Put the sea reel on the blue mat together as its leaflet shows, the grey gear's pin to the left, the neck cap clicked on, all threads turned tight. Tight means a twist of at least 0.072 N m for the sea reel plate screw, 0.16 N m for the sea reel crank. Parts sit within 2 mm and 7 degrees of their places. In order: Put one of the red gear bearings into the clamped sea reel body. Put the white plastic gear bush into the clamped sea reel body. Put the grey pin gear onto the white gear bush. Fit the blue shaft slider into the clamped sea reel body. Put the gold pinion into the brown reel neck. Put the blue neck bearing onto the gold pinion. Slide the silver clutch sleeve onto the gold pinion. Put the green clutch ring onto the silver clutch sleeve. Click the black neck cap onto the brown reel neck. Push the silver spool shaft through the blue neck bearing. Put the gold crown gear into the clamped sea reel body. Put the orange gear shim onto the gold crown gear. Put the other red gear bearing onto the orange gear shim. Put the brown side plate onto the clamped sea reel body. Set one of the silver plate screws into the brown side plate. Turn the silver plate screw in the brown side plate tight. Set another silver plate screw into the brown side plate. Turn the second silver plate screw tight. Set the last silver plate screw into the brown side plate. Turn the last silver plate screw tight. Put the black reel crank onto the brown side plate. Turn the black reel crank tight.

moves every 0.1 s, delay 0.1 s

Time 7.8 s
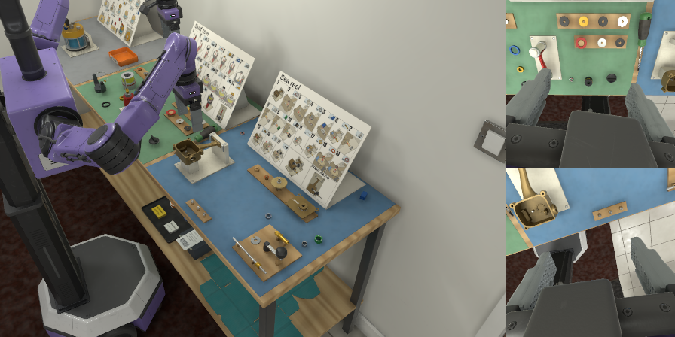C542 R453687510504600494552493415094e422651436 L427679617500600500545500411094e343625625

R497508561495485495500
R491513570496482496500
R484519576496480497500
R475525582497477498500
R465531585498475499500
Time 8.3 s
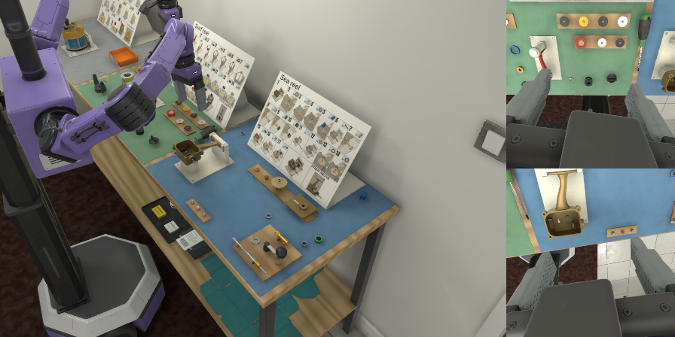C542 R451691537511599487570483430094e429641462 L427679617500600500545500411094e343625625

R454536586499474500500
R444541583500473502500
R435544579501473503500
R427544572503473505500e489520569
R422543564503474506500e486524563
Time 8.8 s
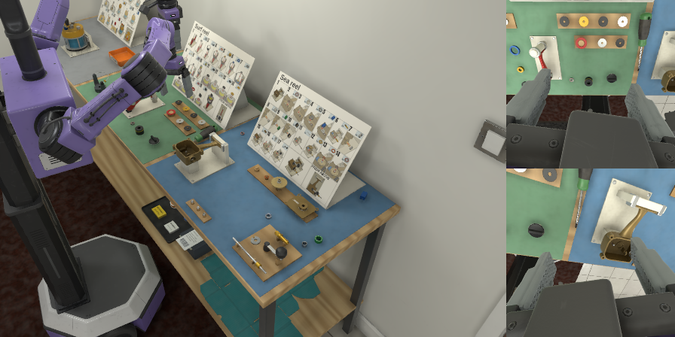C542 R428709578514598489593483467094e428644504 L427679618500600500545500411094e343625625

R420540554504476508500
R422536545504478508500
R426531536504481508500
R434526527503483507500
R445520519503487506500
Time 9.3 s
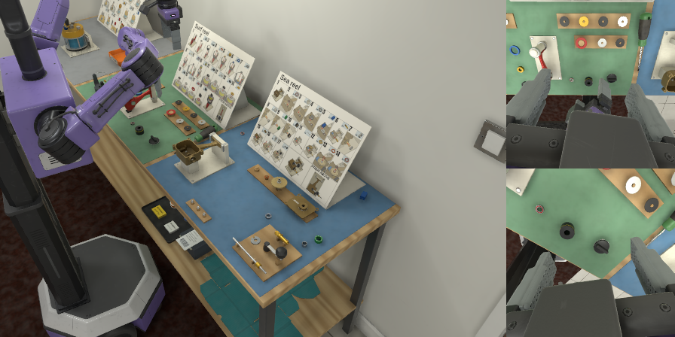C542 R394725600506600497600494501094e419654526 L427679618500600500545500411094e343625625

R458514513503490505500
R473509508502494504500
R487505504
R496502501501499501500
hold
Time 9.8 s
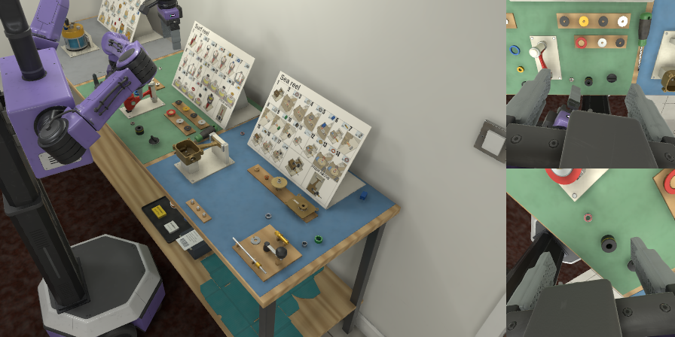C542 R379730604500600499599500512094e416657531 L427679618500600500545500411094e343625625

hold
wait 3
R500502500
hold
hold
hold
